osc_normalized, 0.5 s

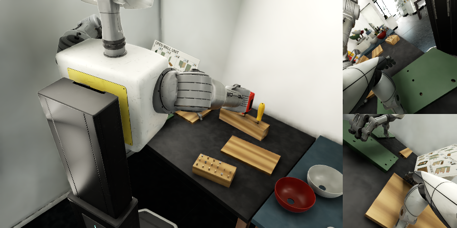R 661 27 755, 0 2 -100, 25 97 2, 104, tips 7 -27 125, 25 129 123, 7 129 124, -11 129 122. L 498 210 800, -1 -2 -100, 27 96 -3, 104, tips 6 37 116, 25 -138 116, 6 -139 116, -11 -139 112. Base. Camera -492 -500 1736, 69 39 -61, 50 -87 0

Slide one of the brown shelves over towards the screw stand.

[-0.282, -0.204, 0.003, 0.004, -0.002, 0.299, -1.00, -0.006, 0.003, -0.001, 0.000, 0.000, 0.000, 0.000, -0.009, 0.008, 0.000, 0.000, 0.000, 0.000, 0.000, 0.000, 0.000, 0.000, 0.000, -1.00, 0.000, 0.000, 0.000, 0.000, 0.000, 0.000, 0.000, 0.000, 0.000, 0.000, 0.000, 0.000, 0.000, 0.000, 0.000]
